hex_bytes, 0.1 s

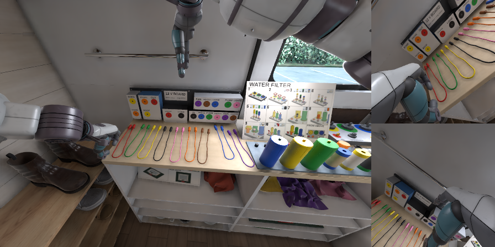R -12 98 496, 0 100 0, 0 0 100, 119, tips 21 -14 152, 30 130 154, 6 130 155. L -329 406 375, -20 98 3, -9 1 -100, 17, tips 24 -32 134, 25 -84 135, 9 -54 92. Base. Head 0 35. Camera 454, 0 58 81, 100 0 0

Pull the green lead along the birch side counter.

8008008008008008000008008008008008008008008008007FB8017E4800800800DBC800800800800800800800800800800800800800800
